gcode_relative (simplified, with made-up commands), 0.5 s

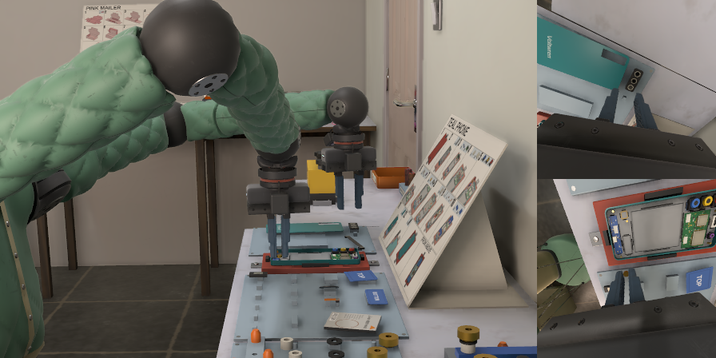R 551 292 869, 0 -1 -100, 96 28 0, 9. L 639 605 889, 2 -4 -100, 92 38 0, 28. Camera 856 -1072 1269, -23 96 -19, 97 23 -3

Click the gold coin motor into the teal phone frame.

T1 G91 G1 X-7.4 Y79.7 Z-5.7 A0.0 B-0.2 C-4.5 S9.0
T2 G91 G1 X0.2 Y-0.3 Z0.0
